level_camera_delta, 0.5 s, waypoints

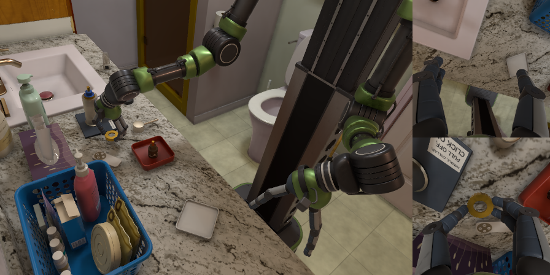R -247 731 776, 1 100 0, 95 -2 -31, 40, tips 0 -31 145, 12 27 146, -12 24 146. L 241 561 352, -27 94 -21, -78 -9 62, 126, tips 0 75 145, 12 -74 147, -12 -74 147. Base. Camera 776, 9 67 74, 99 -13 0

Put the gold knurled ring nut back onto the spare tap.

R463386539500479500483t500514496i500488497m500489497 L501500500 B500500500
